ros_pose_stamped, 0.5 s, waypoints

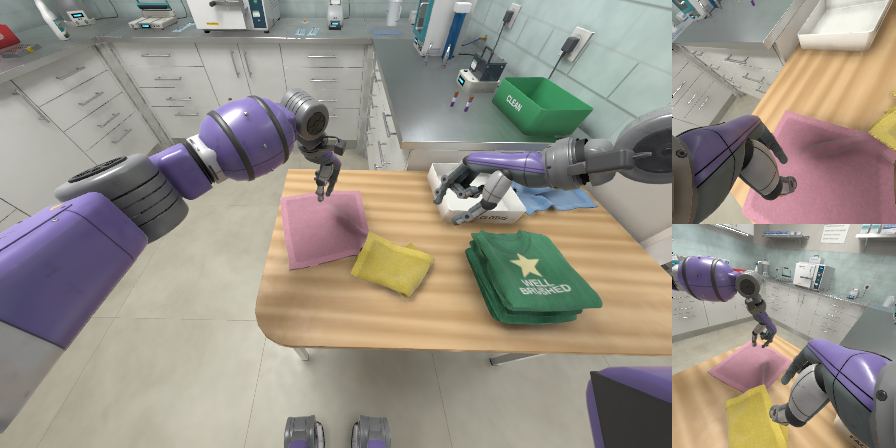R 429 -201 1016, -13 40 -91, 92 38 4, 20, tips 15 22 124, 15 72 126, 6 44 74, -10 40 66. L 589 29 894, -30 17 -94, -82 46 34, 11, tips 15 -28 124, 15 -66 125, 6 -43 74, -10 -40 66. Base. Head 0 52. Camera 161 0 1308, 62 0 -78, 0 -100 0
right_pose: {position: {x: 0.4287, y: -0.2010, z: 1.0159}, orientation: {x: -0.538, y: -0.815, z: -0.134, w: 0.168}}
right_gripper: {position: 0.0203}
right_thumb: {thumb_x: 0.0149, thumb_y: 0.0224, thumb_z: 0.1244}
right_index: {index_x: 0.0155, index_y: 0.0715, index_z: 0.1256}
right_middle: {middle_x: 0.0062, middle_y: 0.0437, middle_z: 0.0744}
right_ring: {ring_x: -0.0102, ring_y: 0.0400, ring_z: 0.0663}
left_pose: {position: {x: 0.5888, y: 0.0288, z: 0.8939}, orientation: {x: 0.497, y: -0.850, z: -0.151, w: 0.086}}
left_gripper: {position: 0.0111}
left_thumb: {thumb_x: 0.0151, thumb_y: -0.0284, thumb_z: 0.1240}
left_index: {index_x: 0.0151, index_y: -0.0658, index_z: 0.1254}
left_middle: {middle_x: 0.0062, middle_y: -0.0432, middle_z: 0.0742}
left_ring: {ring_x: -0.0101, ring_y: -0.0399, ring_z: 0.0656}
base: {forward: 0.0000, left: 0.0000, turn_left: 0.000}
head: {pan: -0.002, tilt: 0.902}

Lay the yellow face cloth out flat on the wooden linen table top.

right_pose: {position: {x: 0.4290, y: -0.2010, z: 1.0162}, orientation: {x: -0.541, y: -0.812, z: -0.137, w: 0.169}}
right_thumb: {thumb_x: 0.0148, thumb_y: 0.0225, thumb_z: 0.1244}
right_index: {index_x: 0.0153, index_y: 0.0709, index_z: 0.1255}
right_middle: {middle_x: 0.0061, middle_y: 0.0438, middle_z: 0.0742}
right_ring: {ring_x: -0.0101, ring_y: 0.0400, ring_z: 0.0656}
left_pose: {position: {x: 0.5887, y: 0.0288, z: 0.8939}, orientation: {x: 0.497, y: -0.850, z: -0.151, w: 0.086}}
left_thumb: {thumb_x: 0.0150, thumb_y: -0.0279, thumb_z: 0.1244}
left_index: {index_x: 0.0146, index_y: -0.0662, index_z: 0.1253}
left_middle: {middle_x: 0.0063, middle_y: -0.0432, middle_z: 0.0734}
left_ring: {ring_x: -0.0101, ring_y: -0.0404, ring_z: 0.0652}
base: {forward: -0.0023, left: -0.0289, turn_left: 0.002}
